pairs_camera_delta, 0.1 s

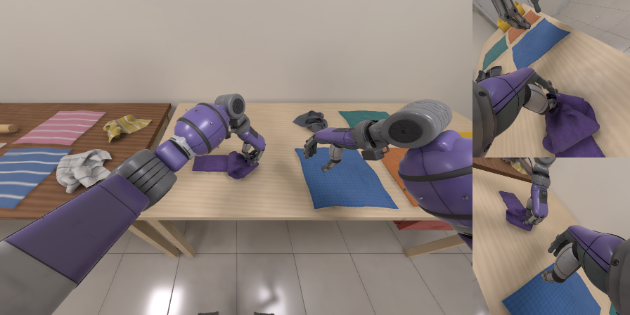R 240 10 471, -1 67 75, -50 -65 57, 44, tips 15 17 124, 21 76 126, 4 76 126, -13 77 122. L 48 7 599, -18 65 74, -98 -17 -9, 0, tips 19 -48 121, 31 -56 126, 4 -49 123, -13 -49 122. Base. Head 0 48. Camera 1290, 0 -67 -74

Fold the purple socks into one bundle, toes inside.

R: position x=+0 y=+0 z=+0 grip=+1 thumb thumb_x=+0 thumb_y=+1 thumb_z=+0 index index_x=+0 index_y=-1 index_z=+0 middle middle_x=+0 middle_y=-1 middle_z=+0 ring ring_x=+0 ring_y=-1 ring_z=+0 | L: position x=+0 y=+1 z=+1 rotation rx=+0.0 ry=+0.0 rz=+0.0 thumb thumb_x=+0 thumb_y=-22 thumb_z=-12 index index_x=-11 index_y=+18 index_z=-8 middle middle_x=+0 middle_y=+5 middle_z=-2 ring ring_x=+0 ring_y=+0 ring_z=+0 | base forward=+0 left=+0 turn_left=+0.0
